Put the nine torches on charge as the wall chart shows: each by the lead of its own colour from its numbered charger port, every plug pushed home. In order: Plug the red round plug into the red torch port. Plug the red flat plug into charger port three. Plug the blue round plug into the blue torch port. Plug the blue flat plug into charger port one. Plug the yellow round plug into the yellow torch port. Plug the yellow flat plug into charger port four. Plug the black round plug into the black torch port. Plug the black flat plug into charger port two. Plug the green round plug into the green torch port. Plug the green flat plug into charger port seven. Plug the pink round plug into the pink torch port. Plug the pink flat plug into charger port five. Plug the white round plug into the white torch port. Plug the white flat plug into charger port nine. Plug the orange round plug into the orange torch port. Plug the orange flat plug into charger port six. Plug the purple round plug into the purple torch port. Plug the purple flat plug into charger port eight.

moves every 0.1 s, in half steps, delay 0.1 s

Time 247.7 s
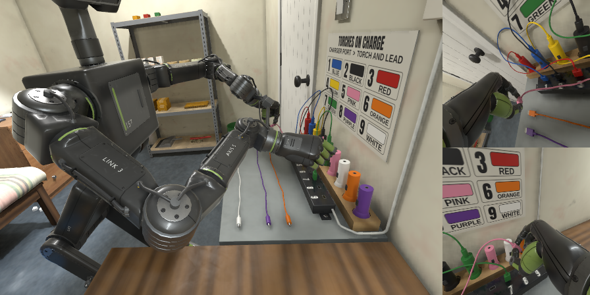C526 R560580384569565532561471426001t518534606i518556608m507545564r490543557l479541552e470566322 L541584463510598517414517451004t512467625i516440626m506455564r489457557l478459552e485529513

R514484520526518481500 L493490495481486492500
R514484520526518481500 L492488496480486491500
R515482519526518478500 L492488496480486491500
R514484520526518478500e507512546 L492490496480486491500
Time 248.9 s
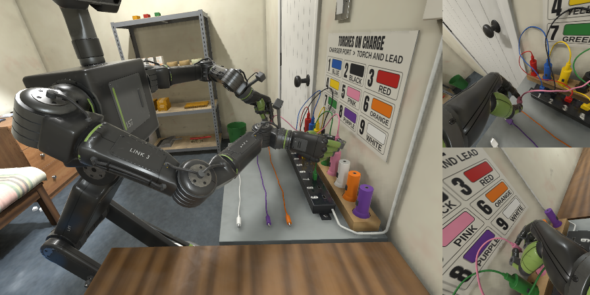C526 R577577397595519524525498403001t518534606i519556608m507545563r490543557l478541551e474573354 L538579460528593478436501423004t512467625i516440626m506455564r489457557l478459552e478533521

R497504497t500504498i500495497e503494500 L497496497496498498500
Re501496502 L499496498
hold
R497496500502500499500l500500501
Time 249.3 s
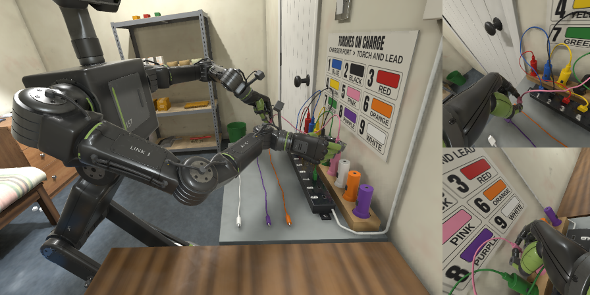C526 R577579397595519524524498403001t518534606i519556608m507545563r490543556l478542551e475571354 L538579460530592476437500422004t512467625i516440626m506455564r489457557l478459552e477533521

Rt501504499
hold
hold
hold
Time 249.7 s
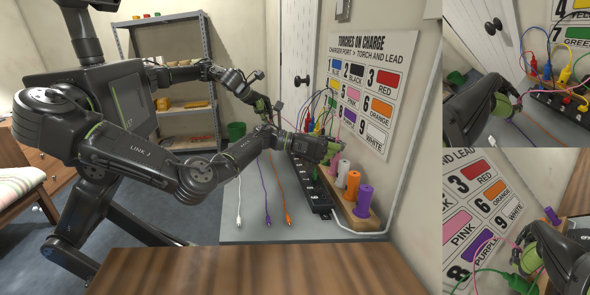C526 R577579397595518524524499403002t518534607i519556608m507545563r490543556l478542552e475571354 L538579460530592476437500422004t512467625i516440626m506455564r489457557l478459552e477533521

hold
R497498497
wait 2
R497496497
hold
R497500497
R496506498499500498500
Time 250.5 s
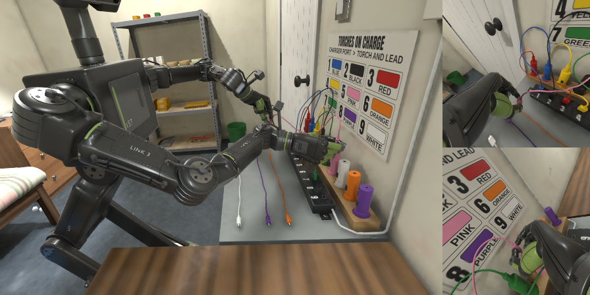C526 R577578397595518524524499403002t518534607i519556608m507545563r490543556l478542552e475571354 L538579460530592476437500422004t512467625i516440626m506455564r489457557l478459552e477533521

R496508498
R496506498500500497500
R497504497499500498500
R499504498497500500500
